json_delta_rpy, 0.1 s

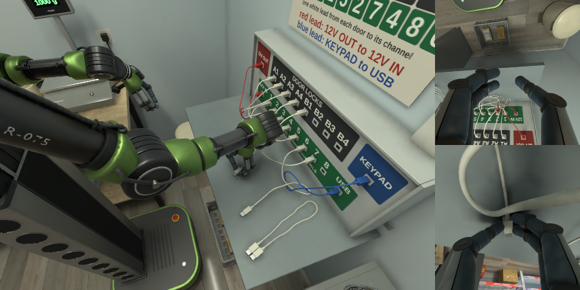R 489 -42 17, -12 -13 -98, 52 -85 5, 11, tips 0 -13 144, 12 15 145, -12 14 146. L 252 259 165, 37 -8 -93, 21 98 0, 24, tips 0 21 146, 12 -20 146, -12 -20 146. Base. Camera 319 -429 657, 16 63 -76, 95 -30 -5

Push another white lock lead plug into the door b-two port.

{"right": {"position": {"x": 0.8, "y": 0.4, "z": 6.4}, "rotation": {"roll": 0.4, "pitch": -1.0, "yaw": 0.2}, "grip": 0.00}}
